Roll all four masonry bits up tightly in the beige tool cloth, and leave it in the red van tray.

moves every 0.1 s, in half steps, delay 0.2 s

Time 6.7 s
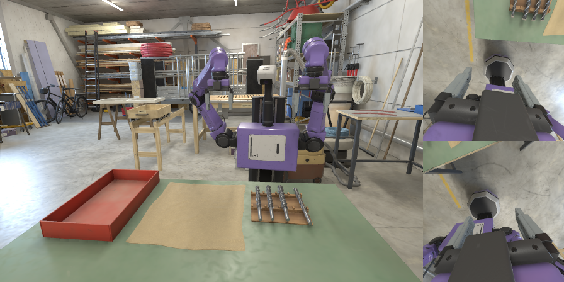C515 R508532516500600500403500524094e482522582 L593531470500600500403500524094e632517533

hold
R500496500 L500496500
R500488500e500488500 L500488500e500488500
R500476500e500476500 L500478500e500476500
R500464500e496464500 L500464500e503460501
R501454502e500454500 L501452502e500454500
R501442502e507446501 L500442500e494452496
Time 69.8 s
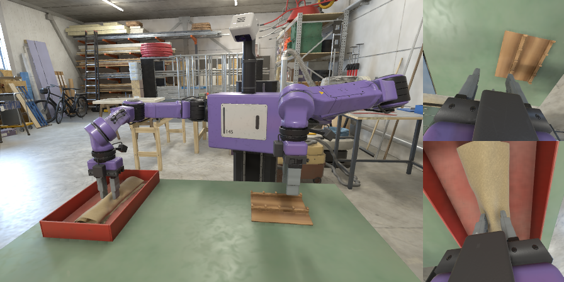C515 R414590423500600500401500513031e414530507 L549568388500600500515500599060e627510420

R497412506
R493406520
R487406535500500500539
R483406548
R483410555e494474542
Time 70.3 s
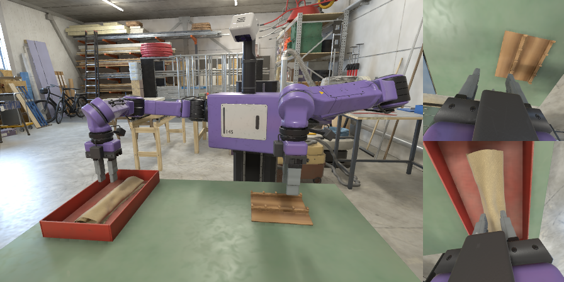C515 R414574425500600500401500513031e413524509 L549568388500600500515500599060e627510420

R484424550
R487444539502500499500
R493468520
R498488508
hold
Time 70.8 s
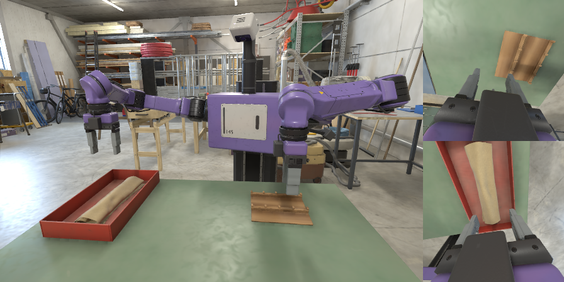C515 R410555436500600499401500513070e412518518 L549568388500600500515500599060e627510420

hold
hold
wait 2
R499500498
hold
hold
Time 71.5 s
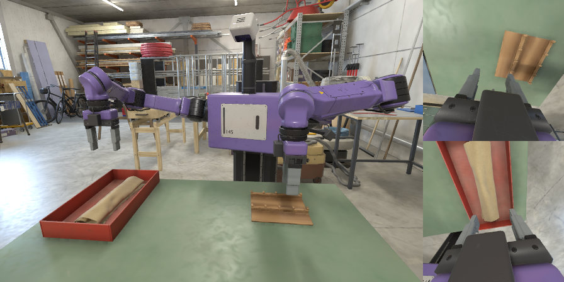C515 R410553437500600500401500513070e412518518 L549568388500600500515500599060e627510420

hold
hold
hold
hold
hold
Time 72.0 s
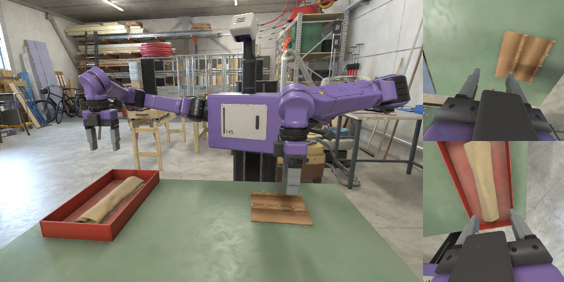C515 R409553436500600500401500513070e412518518 L549568388500600500515500599060e627510420

hold
hold
hold
hold
hold
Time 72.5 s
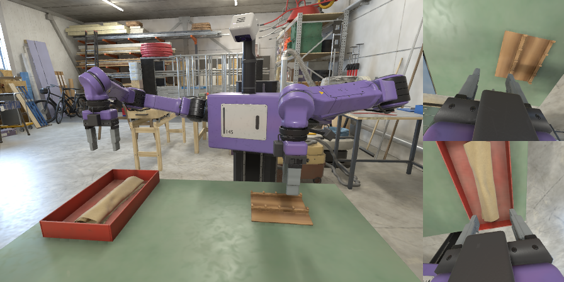C515 R409553436500600500401500513070e412518518 L549568388500600500515500599060e627510420

done
